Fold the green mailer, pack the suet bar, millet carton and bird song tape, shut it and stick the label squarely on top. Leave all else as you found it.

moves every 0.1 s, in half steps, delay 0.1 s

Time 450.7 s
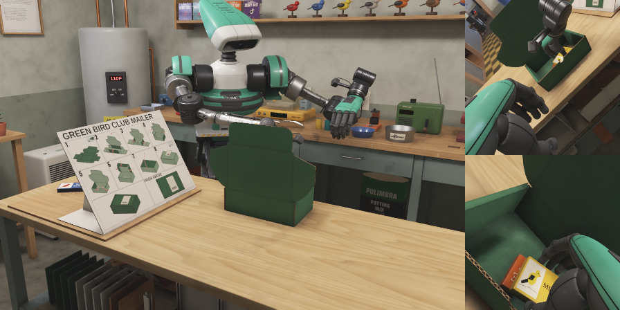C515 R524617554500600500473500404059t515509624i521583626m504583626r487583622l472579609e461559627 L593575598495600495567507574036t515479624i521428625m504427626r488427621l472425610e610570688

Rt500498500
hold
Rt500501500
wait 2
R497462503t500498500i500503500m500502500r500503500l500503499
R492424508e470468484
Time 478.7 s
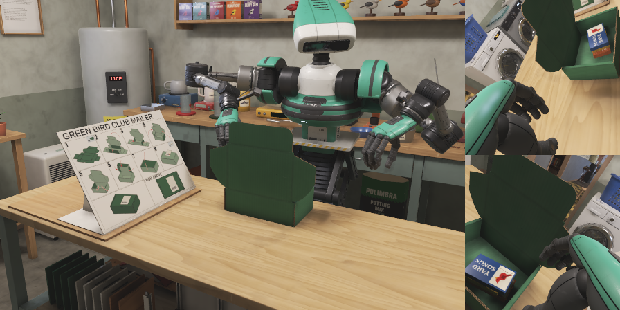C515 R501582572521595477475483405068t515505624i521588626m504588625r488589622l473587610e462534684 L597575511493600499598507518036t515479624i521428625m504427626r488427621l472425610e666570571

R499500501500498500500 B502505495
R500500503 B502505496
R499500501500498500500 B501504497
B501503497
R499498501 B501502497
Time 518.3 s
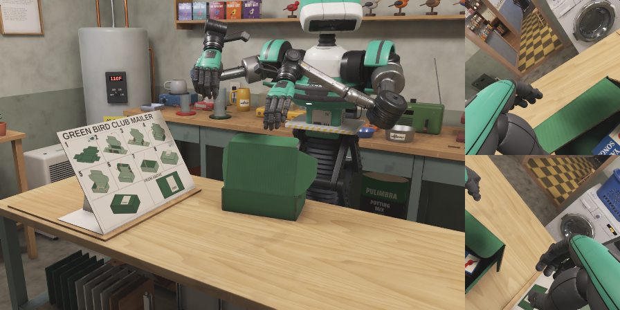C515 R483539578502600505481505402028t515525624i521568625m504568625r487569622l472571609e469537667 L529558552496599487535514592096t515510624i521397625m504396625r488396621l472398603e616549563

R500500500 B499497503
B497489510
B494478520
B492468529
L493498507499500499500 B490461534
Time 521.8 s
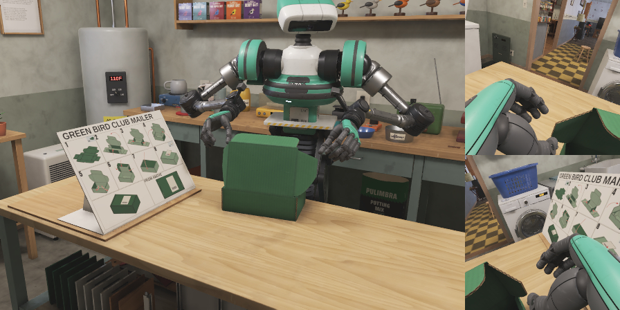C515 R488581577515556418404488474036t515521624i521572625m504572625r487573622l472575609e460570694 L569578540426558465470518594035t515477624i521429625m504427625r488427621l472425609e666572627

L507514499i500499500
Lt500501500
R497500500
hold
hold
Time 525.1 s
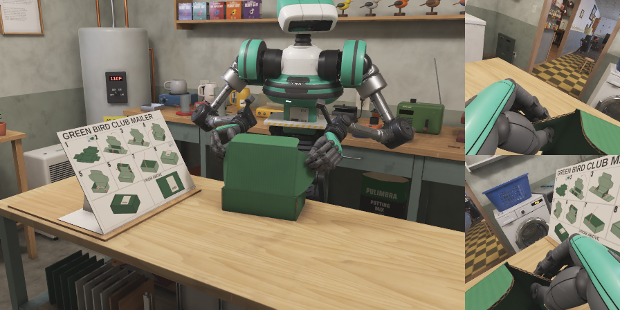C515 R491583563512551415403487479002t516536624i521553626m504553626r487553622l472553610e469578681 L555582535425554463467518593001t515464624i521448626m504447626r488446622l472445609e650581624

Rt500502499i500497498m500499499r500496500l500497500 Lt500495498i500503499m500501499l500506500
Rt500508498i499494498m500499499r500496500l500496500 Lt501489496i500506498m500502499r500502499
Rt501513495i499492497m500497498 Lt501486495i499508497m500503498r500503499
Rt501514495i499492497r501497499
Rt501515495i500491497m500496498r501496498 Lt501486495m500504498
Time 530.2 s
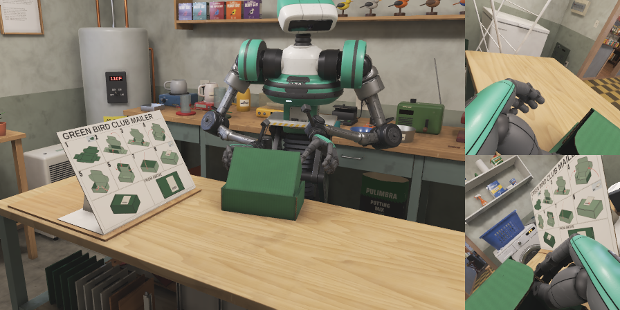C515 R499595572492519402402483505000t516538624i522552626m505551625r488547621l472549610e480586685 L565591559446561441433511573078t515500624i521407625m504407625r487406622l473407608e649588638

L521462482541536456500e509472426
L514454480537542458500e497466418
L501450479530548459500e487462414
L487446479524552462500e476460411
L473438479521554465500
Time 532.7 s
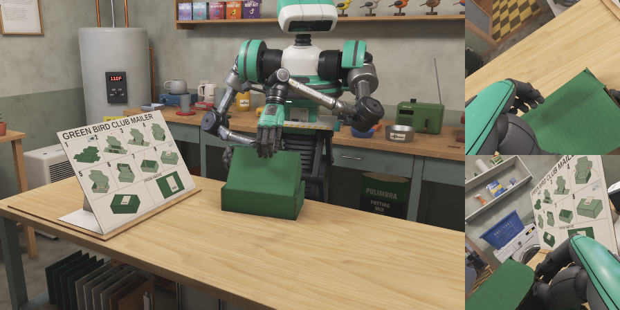C515 R499595572492519402402483505000t516537624i522552626m505550626r488546621l472549610e480586685 L525580559504599514531485594078t515499624i521407625m504407625r487406622l473407608e609558591

L501520501
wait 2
L500500500
hold
Rt500511496i498491497 Lt500501500
Rt500504499i499497499m500499500r500499500
Rt500499500i501500500m500501500r500501500
Rt500499500i501501500m500502500r500502500l500502500
R501500501t500498500i500502500m500503500r500503500l500503500
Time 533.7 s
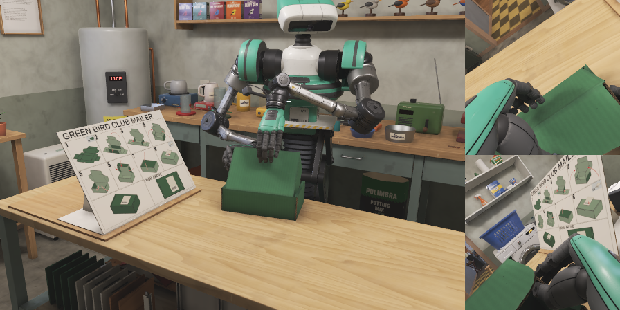C515 R499595572492519402402483505002t516535625i522553626m505551626r488547621l472550610e480586685 L526583560504599514530485594079t515500624i521407625m504407625r487406622l473407608e610560592

Rt500498500i500503500m500503500r500503500l500504500 Lt500499500
Rt499495500i500508500m500507500r500507500l500506500
Rt499490500i500514500m500513500r500513500l500517500
Rt499490500i499512499m500514500r500518501l500515500
Rt500494500r500513501
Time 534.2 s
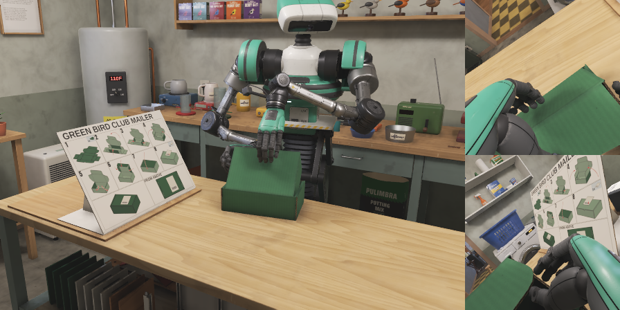C515 R499595573492519402402482505024t515526625i521566626m505565626r488562621l472566610e480586685 L526583560504599514530485594078t515500624i521407625m504407625r487406622l473407608e610560592

Rt500499500r500507500l501506500
hold
Rr500501500
Lt501500500
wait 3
R500500503 Lt500499500
R500500506
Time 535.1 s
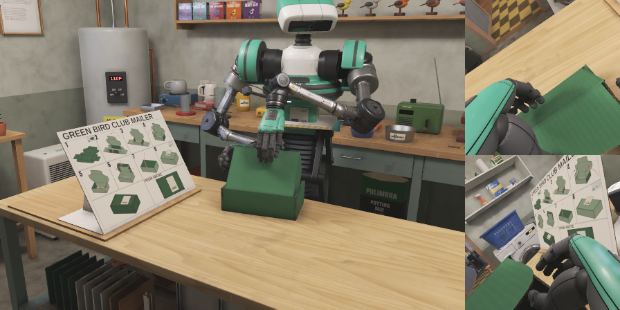C515 R499595573492519402402482505029t515525625i521569625m504569626r488569622l473571610e480586685 L526583560504599514531485594078t515500624i521407625m504407625r487406622l473407608e610560592

R500500511
R501498518
R500496525503498500500
R494492531507496501500
R483482531517492503500
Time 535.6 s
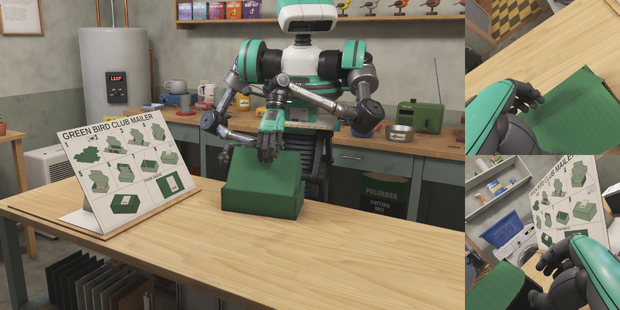C515 R499595578493522403402482503029t515525625i521569625m504569626r488569622l473571610e477585690 L526583560504599515531485594078t515499624i521407625m504407625r487406622l473407608e610560592

R470468524528484503500
R455454511544476504500e419434521
R446444500554472506500e409414508
R445436493557468509500e414400498 Lt500501501
R446434491558464510500 L500502500
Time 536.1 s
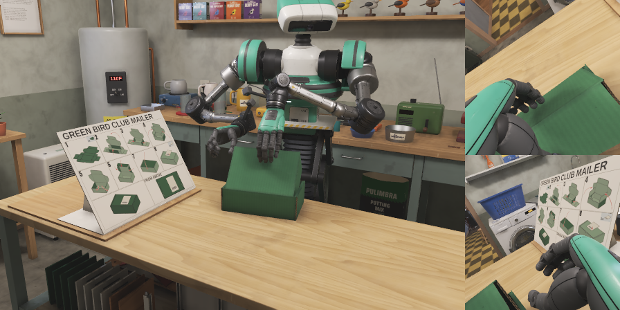C515 R488584581510557418405482476029t515525625i521569625m505569626r488569622l473571610e458567694 L526582560504599514531485594078t515500624i521407625m504407625r487406622l473407608e610559592

R445434496558462513500 L501506499503500500500
R446432503554458517500 L500508497
R449426508548454520500 L500508497503500500500t500499500
R450424516544452524500 L500510497501500499500
R453422521540448525500 L499512496503500497500t500499499
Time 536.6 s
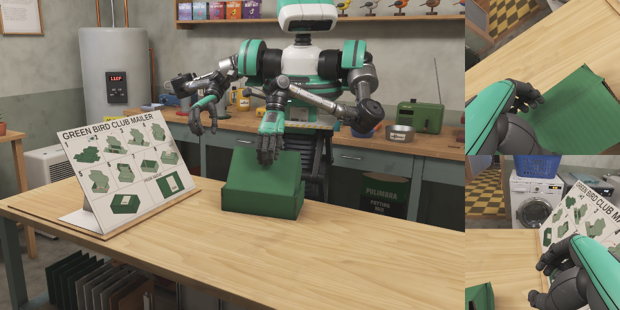C515 R474566583521588458424488436029t515525625i521569625m505569626r488569622l473571610e445542695 L526584559504599517530483594079t515500625i521407625m504407625r487406622l473407608e610560592

R455420525535446527500 L499514496504500499500t500499499
R453418527534444528500 L497516494504500499500
R456418527532442530500 L497516494504500499500t500498500
R458420525534442528500 L499516496
R462426524531446525500 L499516496504500499500
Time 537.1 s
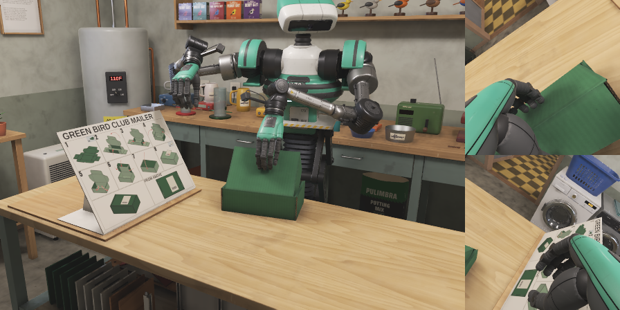C515 R461545592508600495466498406029t515525625i521569625m505569626r488569622l473571610e443534691 L525588558505598520530479593080t515501624i521406625m504406625r487406622l473407608e609560593

R476454516520464517500 L500514497
R490484507 Li500501501
R499500501 Lt500496501
R500500500 Lm499502501
L501508501t500495501
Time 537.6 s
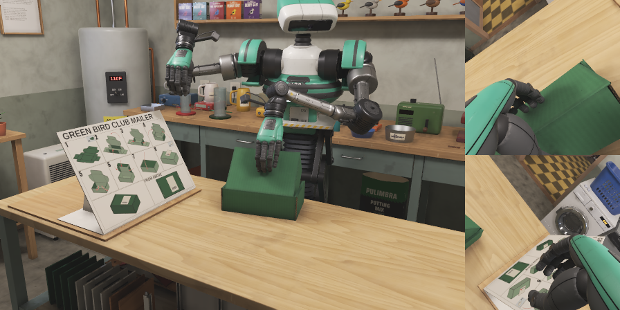C515 R458539594501600505481505402029t515525625i521569625m505569626r488569622l473571610e443533686 L525589558506598521530478593081t515501624i521406626m504405625r487406622l473407608e608560593

L500516497i501500500m500501500r500501500l499500500
L499526496t501492501i500502500m500502500r500504500l500502501
L500528497496500501500t500491501i500503500
L501526501490500504500
L503524506483500506500m500503500
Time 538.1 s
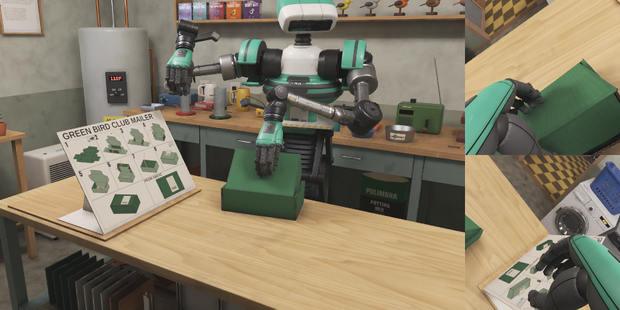C515 R458539594501600504481505402029t515525625i521569625m505569626r488569622l473571610e443533686 L525592557504599516531483594078t515499625i521408625m504406625r487410622l473409608e610562594

L503524508479498507500
L503526511479498507500
L504526513477500508500t501495500m501500500
L506526514477500508500t501497500i500500501
L506524514477500508500t501499500i500499500
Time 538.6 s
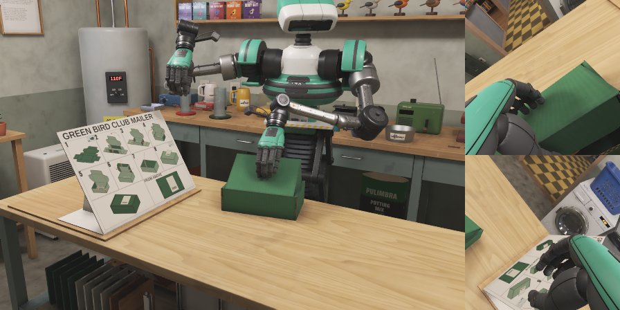C515 R458539594501600504481505402029t515525625i521569625m505569626r488569622l473571610e443533686 L525598559497600495531506595076t514497625i521407626m504406625r487410622l473409608e617567597

L504524513477500508500t501500500m500500501
L504522513479500507500t501500500e523512509
L501516510487500504500i500499500
Li500501500
Lt501495501i500503501m500503500
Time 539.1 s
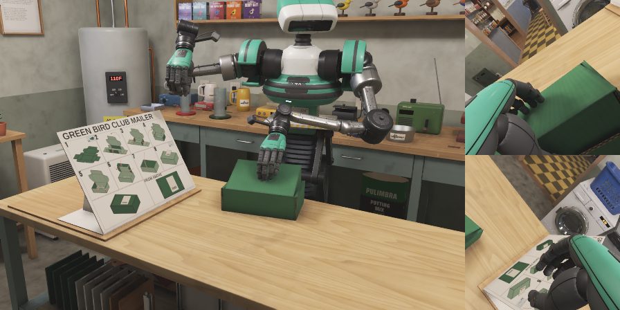C515 R458539594501600505481505402029t515525625i521569625m505569626r488569622l473571610e443533686 L526601560493598480530521593081t515500624i521405625m504405625r487410622l473409608e621570599

Lt501493501i500504501
Lt501495501i500503501
L500504503504500499500t500499500i500501500m500501500
L501504504507500499500t500502499i500499499m500499500r500499500
L503504506508500497500t500503499i500498499m500499500r500498500l500499499
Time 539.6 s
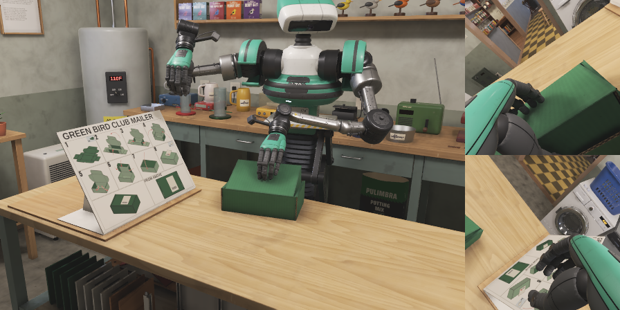C515 R458539594501600504481505402029t515525625i521569625m505569626r488569622l473571610e443533686 L526601561493598482530519593083t515501624i521404625m504403625r487409622l473409608e621570599

L503504506510500496500t500502500i500498500m500498500r500498500l500498499
L501506507510500496500t500503500i500498500m500499500r500498500l500496499
L503508508510500499500t500506501i500496501m500496501r500494500l500493497
L503510508510500499500t500509499i500493499m500492501r500489500l500490495
L503512508510500496500i500494499m500493501r501489500l499489495
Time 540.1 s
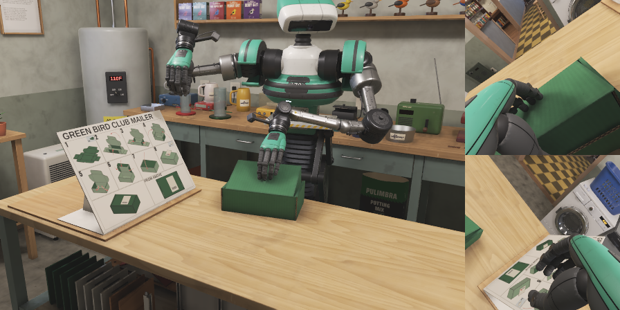C515 R458539594501600504481505402029t515525625i521569625m505569626r488569622l473571610e443533686 L526601562495599488530513594096t514509624i521395625m504395625r487400622l473403606e621570599

L503514508m500496500r501491499l499493497
L503516508506500497500t501501500i501498499r500494499
L504516507r500499500l500499500
L504514507m501502501
L503514508m500503501r500502501
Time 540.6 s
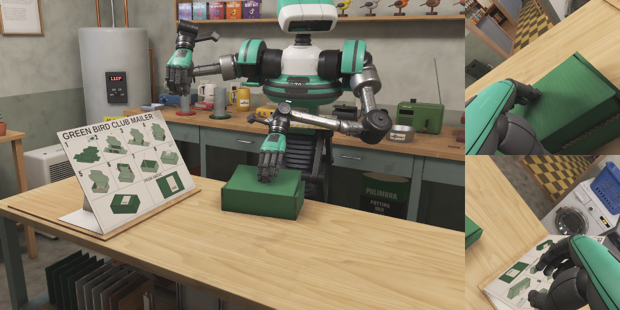C515 R458539594501600505481505402029t515525625i521569625m505569626r488569622l473571610e443533686 L527603564496599490530511595096t515512623i521393624m504389625r488392621l472396602e621571599

L503514508m500505501
L501514507503500500500m500506501
L503514506i500499500m500507502
L503518506i500499500m500508502
L503520506501500499500m500509502
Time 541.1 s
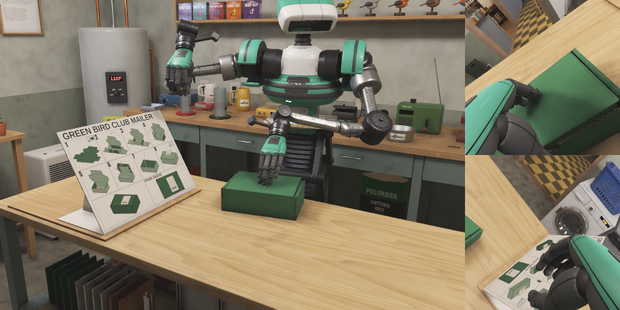C515 R458539594501600505481505402029t515525625i521569625m505569626r488569622l473571610e443533686 L527606565496599490530511595096t515512623i521393624m504388624r488393622l472396602e621571600

L501516504m500511502
Li500501500m500512502
Lm500513502
Lm500513502
L501510504m500514502
hold
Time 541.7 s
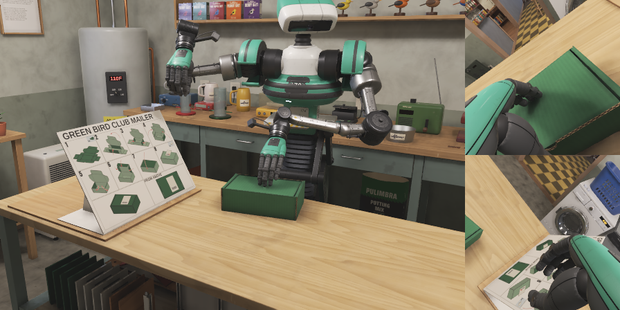C515 R458539594501600504481505402029t515525625i521569625m505569626r488569622l473571610e443533686 L527607565496599488530513594096t515512623i521394624m504392624r488393622l472396602e622572601

Lm500514502
hold
Lm500514503
hold
L503508503t500494501i500504501m500513502r500502500l500501501
L504490501506502500500t500488502i500512502m500512501r500508500l500505503
L506466500506504500500t500485501i500516501m500514500r500512500l500509505
L518448490504514499500t500487500i500513500m500511500r500511500l500509504
L535442479503526497500t499490500i500511500m500511500r500511500l500510504e547464476
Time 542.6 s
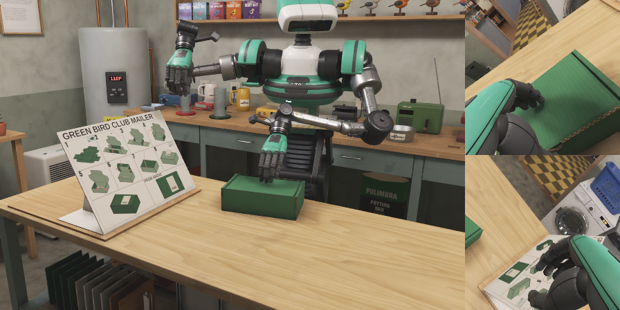C515 R458539594501600505481505402029t515525625i521569625m505569626r488569622l473571610e443533686 L529601565495599490535511593073t516497625i521411625m504407625r488405622l472404607e624570599

L550446468504536496500t499489500i500512500m500512500r500511500l500508503
L558450462504544496500t500487500i500512500m500512500r500511500l500511502
L565452458504552496500t500489500i500510500m500512500r500511500l501513500
L571452455504558496500t500493500i500505500m500505500r499512500l500511500
L574452452504558496500t500498500i500503500m500505500r499505500l500502499
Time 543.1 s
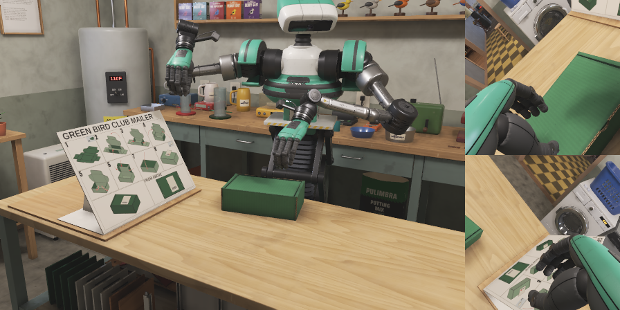C515 R458539594501600504481505402029t515525625i521569625m505569626r488569622l473571610e443533686 L544587555496600495570506571041t515481625i521426625m504424625r488423622l473422609e644558595

L575454451506558494500t500501500i500501500m500501500r500504500l500503500
L575454451506558494500t500496499i500504499m500503499
L571454452504558496500t500499500i500501500m500501500
L548468469503542497500t500494499i500503500m500502500
L518484487t500501500i500498500m500501500
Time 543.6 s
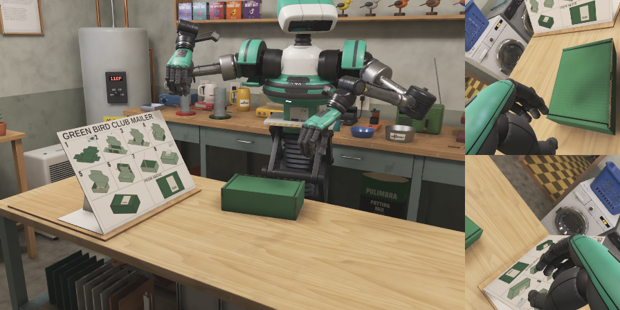C515 R458539594501600505481505402029t515525625i521569625m505569626r488569622l473571610e443533686 L562575544499600500595501531035t515478624i521429625m504427625r488426622l473425609e653548594

Lt500501500
L499500501i500498500
hold
hold
hold
L501502501
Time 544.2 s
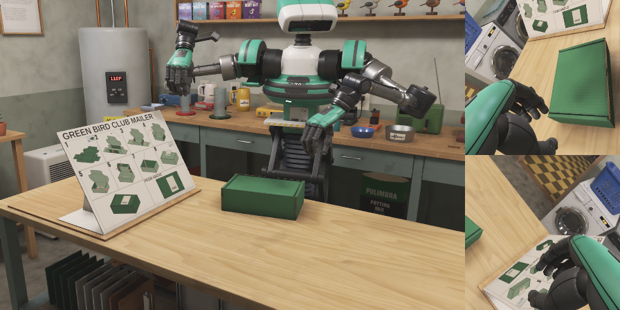C515 R458539594501600505481505402029t515525625i521569625m505569626r488569622l473571610e443533686 L562575544499600500596501529036t515479624i521428625m504428625r488426622l473425609e653547594

hold
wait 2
B500499501
B498496504
B496491509
B494485515
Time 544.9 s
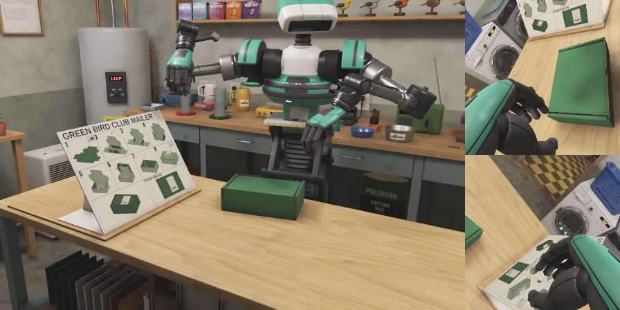C515 R458539594501600505482505402029t515525625i521569625m505569626r488569622l473571610e442533686 L563576544499600500595501530036t515479624i521428625m504428625r488426622l473425609e652547597

R497500506500500500500 B492479520
R496500504 B489473525
B487468530
B486464534
B485461538
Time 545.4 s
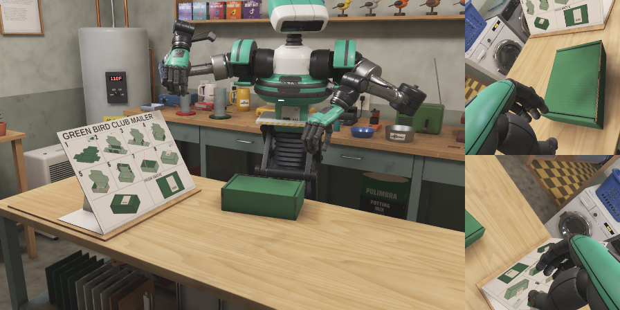C515 R455539594500600505490505401029t515525625i521569625m505569626r488569622l473571610e430533683 L564575553499600500592501538036t515479624i521428625m504428625r488426622l473425609e648547615

B484458541
B483454544
B482452546
B481450548
B481449549
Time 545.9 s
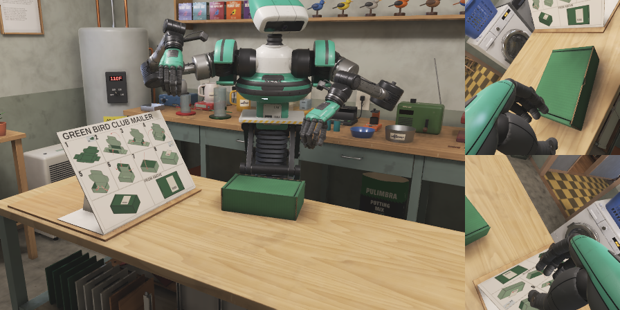C515 R451539592500600505506505400029t515525625i521569625m505569626r488569622l473571610e411533677 L564575569499600500585501552036t515479624i521428625m504428625r488426622l473425609e638547644

B481449549
B481450548
B482451547
B482453546
B483455543
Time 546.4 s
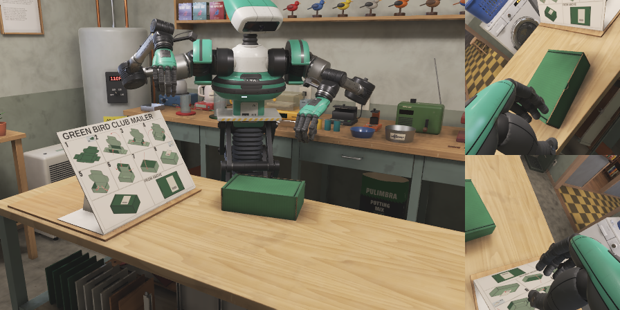C515 R445539590499600505523505403029t515525625i521569625m505569626r488569622l473571610e392533666 L561575587499600500575501566036t515479624i521428625m504428625r488426622l473425609e621547674

B484458540
B486462537
B487467533
B488471528
B490476523
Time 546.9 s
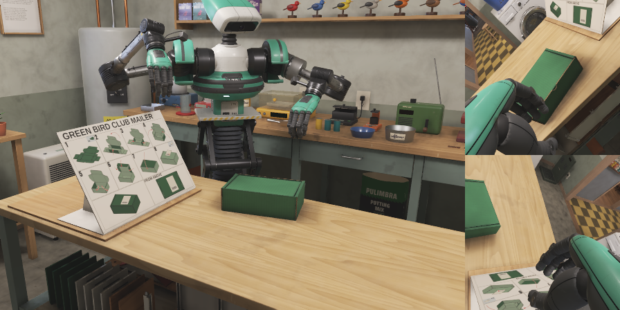C515 R442539588498600505536505407029t515525625i521569625m505569626r488569622l473571610e380533656 L557575601499600500565501576036t515479624i521428625m504428625r488426622l473425609e605547693

B493481518
B495487513
B497493507
hold
hold
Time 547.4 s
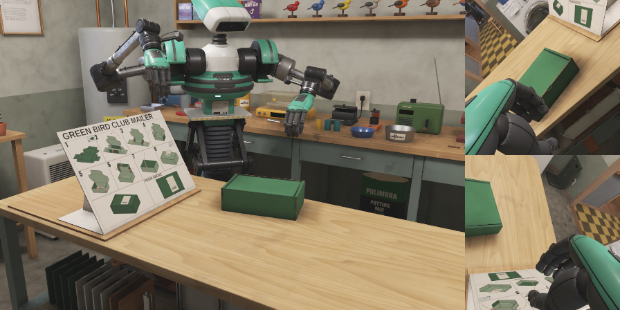C515 R440539587498600504541505409029t515525625i521569625m505569626r488569622l473571610e376533653 L555575605499600500561501579036t515479624i521428625m504428625r488426622l473425609e600547699

hold
hold
hold
R486498497496524501500
R475496494492550503500
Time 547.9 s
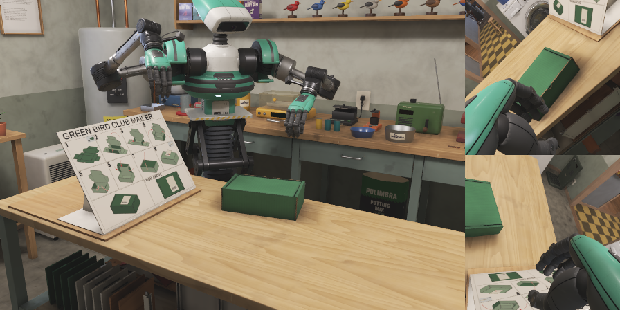C515 R441539586498600504540505408029t515525625i521569625m505569626r488569622l473571610e376533653 L555575605499600500561501579036t515479624i521428625m504428625r488426622l473425609e600547699

R465496496490558501500
R458498497493554499500
R443502503497548497500
R431504507500542497500
R417508513503536494500
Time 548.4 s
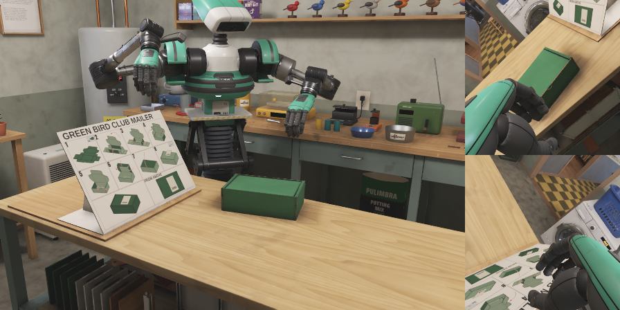C515 R429539586499600500493499400029t515525625i521569625m505569626r488569622l473571610e371530659 L555575605499600500561501579036t515479624i521428625m504428625r488426622l473425609e600547699

R408510515506530492500
R404518517508526489500
R407528517513522487500
R415540511517520489500
R426554506518516490500
